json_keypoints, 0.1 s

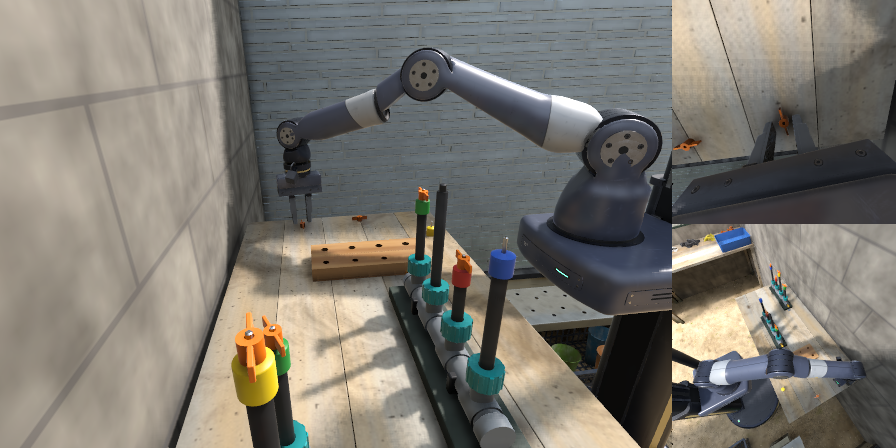R 644 -298 27, -1 0 -100, 99 13 -1, 27. Base. Camera 628 636 401, -7 -92 -39, -99 10 -4
{"arm": {"points": [645.1, -298.0, 146.5, 621.2, -300.5, 26.7, 667.4, -294.6, 26.4]}, "base": [0.0, 0.0, 0.000]}

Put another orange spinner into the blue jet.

{"arm": {"points": [644.1, -298.0, 135.0, 620.9, -300.6, 15.0, 667.1, -294.7, 15.0]}}
